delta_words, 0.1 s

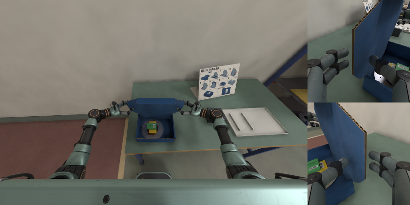R 193 609 446, -81 26 52, 54 0 84, 35, tips 0 -26 146, 12 26 147, -12 26 146. L -169 609 445, 82 26 52, 54 -1 -84, 35, tips 0 27 145, 12 -26 146, -12 -25 147. Base. Head 0 52. Camera 1595, 0 78 62, 100 0 0

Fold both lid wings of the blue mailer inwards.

R near 2 tipaway 0 close 8t500505500i500495500m500496500 L near 2 tipaway 0 close 9t500495500i500505500m500506500 B500500500 E499500
